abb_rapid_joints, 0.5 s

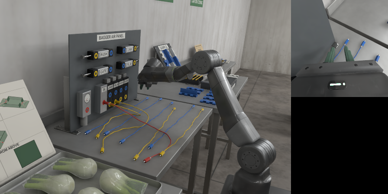R joints 18 47 55 -34 44 52, 742 -367 101, 44 -55 -71, -78 -62 0, 31. Torso joints 295. Base. Camera 52 1123 538, 40 -87 -29, -90 -43 6
MoveAbsJ [17.7,46.8,54.9,-34.4,44.0,51.6], vmax, fine, tool0;
g_MoveTo 31.0;
Set_torso [295.0];
Set_base [0.0,0.0,0.0];

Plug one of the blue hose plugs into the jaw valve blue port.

MoveAbsJ [20.6,59.5,40.3,-40.6,53.6,64.3], vmax, fine, tool0;
Set_base [-0.1,0.0,0.0];
